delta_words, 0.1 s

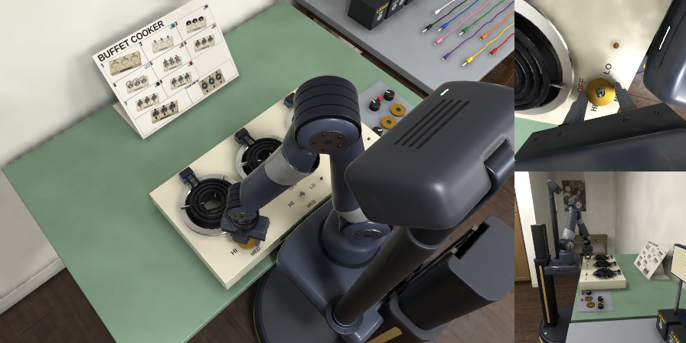R -29 1025 382, 1 100 -1, 97 -1 -25, 51. Base. Camera 1118, 0 87 50, 100 0 0

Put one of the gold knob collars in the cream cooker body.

R down 5 away 1 tipaway 0 close 9 B500500500
